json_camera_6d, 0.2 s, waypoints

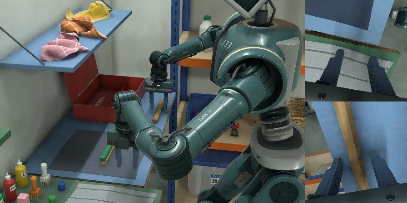R 25 21 1774, 0 91 42, -98 -8 16, 45. L -77 190 1292, -1 90 43, 98 9 -17, 39. Base. Camera 799, 0 -91 -42
{"right": {"position": [0.025, 0.021, 1.774], "rotation": [-0.177, 0.408, -0.896, -0.984, -0.077, 0.160], "gripper": 0.045}, "left": {"position": [-0.077, 0.190, 1.292], "rotation": [0.188, -0.416, 0.890, 0.982, 0.088, -0.166], "gripper": 0.039}, "base": [0.000, 0.000, 0.000]}

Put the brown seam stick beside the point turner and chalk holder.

{"right": {"position": [0.025, 0.034, 1.781], "rotation": [-0.179, 0.411, -0.894, -0.984, -0.084, 0.158], "gripper": 0.045}, "left": {"position": [-0.077, 0.190, 1.292], "rotation": [0.188, -0.412, 0.891, 0.982, 0.092, -0.165], "gripper": 0.039}, "base": [0.000, 0.000, 0.000]}
